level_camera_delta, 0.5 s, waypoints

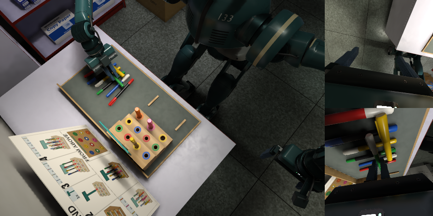R -215 771 427, 33 88 -34, 73 -1 69, 10. L 329 636 44, 0 100 0, -72 0 69, 110. Base. Camera 824, -2 94 35, 100 2 0

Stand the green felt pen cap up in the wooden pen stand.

R550401421525455537490 L500500500 B500500500
